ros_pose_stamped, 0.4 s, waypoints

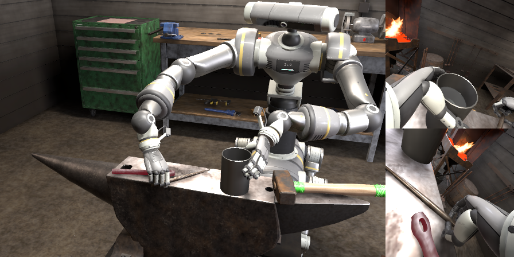R 842 -325 817, 0 0 -100, 73 69 0, 1, tips 15 28 90, 16 47 92, 5 37 57, -8 34 52, -17 33 47. L 796 -106 910, 37 -78 -50, -91 -42 0, 81, tips 13 22 97, 17 -100 97, 3 -101 98, -11 -101 95, -24 -98 78. Camera 1707 5 1421, -88 -24 -41, -27 96 1
right_pose: {position: {x: 0.8418, y: -0.3253, z: 0.8166}, orientation: {x: 0.395, y: 0.919, z: 0.001, w: 0.000}}
right_gripper: {position: 0.0014}
right_thumb: {thumb_x: 0.0147, thumb_y: 0.0282, thumb_z: 0.0897}
right_index: {index_x: 0.0160, index_y: 0.0474, index_z: 0.0917}
right_middle: {middle_x: 0.0055, middle_y: 0.0370, middle_z: 0.0573}
right_ring: {ring_x: -0.0083, ring_y: 0.0339, ring_z: 0.0517}
right_little: {little_x: -0.0173, little_y: 0.0330, little_z: 0.0467}
left_pose: {position: {x: 0.7957, y: -0.1060, z: 0.9102}, orientation: {x: 0.730, y: -0.467, z: 0.423, w: 0.267}}
left_gripper: {position: 0.0806}
left_thumb: {thumb_x: 0.0129, thumb_y: 0.0218, thumb_z: 0.0966}
left_index: {index_x: 0.0175, index_y: -0.1004, index_z: 0.0974}
left_middle: {middle_x: 0.0033, middle_y: -0.1010, middle_z: 0.0984}
left_ring: {ring_x: -0.0106, ring_y: -0.1014, ring_z: 0.0951}
left_little: {little_x: -0.0238, little_y: -0.0984, little_z: 0.0775}

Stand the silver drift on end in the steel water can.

right_pose: {position: {x: 0.8416, y: -0.3256, z: 0.8358}, orientation: {x: 0.394, y: 0.919, z: 0.001, w: 0.000}}
right_gripper: {position: 0.0000}
right_thumb: {thumb_x: 0.0156, thumb_y: 0.0381, thumb_z: 0.0854}
right_index: {index_x: 0.0175, index_y: 0.0374, index_z: 0.0862}
right_middle: {middle_x: 0.0055, middle_y: 0.0370, middle_z: 0.0544}
right_ring: {ring_x: -0.0083, ring_y: 0.0338, ring_z: 0.0491}
right_little: {little_x: -0.0176, little_y: 0.0331, little_z: 0.0440}
left_pose: {position: {x: 0.7958, y: -0.1061, z: 0.9100}, orientation: {x: 0.730, y: -0.467, z: 0.422, w: 0.267}}
left_thumb: {thumb_x: 0.0128, thumb_y: 0.0137, thumb_z: 0.1017}
left_index: {index_x: 0.0175, index_y: -0.0911, index_z: 0.1025}
left_middle: {middle_x: 0.0033, middle_y: -0.0927, middle_z: 0.1036}
left_ring: {ring_x: -0.0105, ring_y: -0.0932, ring_z: 0.1002}
left_little: {little_x: -0.0236, little_y: -0.0908, little_z: 0.0840}
